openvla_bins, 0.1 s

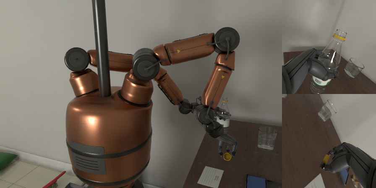R 363 260 1047, 3 97 23, 100 -2 -5, 16, tips 13 19 105, 12 59 106, 5 37 56, -9 35 50. L 434 119 1274, 71 49 -50, -67 25 -70, 44, tips 13 -15 104, 18 -72 106, 4 -71 105, -11 -74 102. Camera 617, -3 -95 -30

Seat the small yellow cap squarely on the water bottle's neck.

132 127 130 143 129 127 5 128 128 128 128 128 128 128 128 128 128 128 128 128 128 128 128 128 128 94 128 129 129 127 128 128 128 128 129 128 128 128
